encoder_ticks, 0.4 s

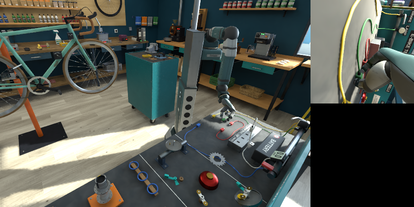R joints 93 77 98 -56 -65, 3 -597 12, -58 -54 -61, 69 -73 0, 4, tips 15 33 123, 16 61 125, 7 44 64. Torso joints 857. Base. Camera -509 -1416 597, 6 87 -49, 100 -6 2
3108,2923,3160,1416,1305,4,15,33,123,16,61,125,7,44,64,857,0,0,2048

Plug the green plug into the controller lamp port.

3113,2840,3218,1444,1405,0,16,43,121,17,52,122,7,45,63,857,0,0,2048
